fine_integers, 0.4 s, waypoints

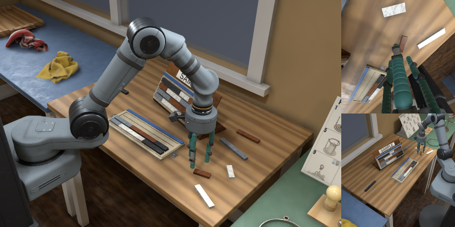R 470 -279 55, -4 -1 -100, -23 -97 2, 54. Base. Camera -255 -853 875, 59 57 -57, 70 -71 1
46974,-27892,5475,31095,-3605,-594,5412,0,0,0

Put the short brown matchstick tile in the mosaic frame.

47040,-30642,4635,31240,-2901,-148,5411,-1,0,0
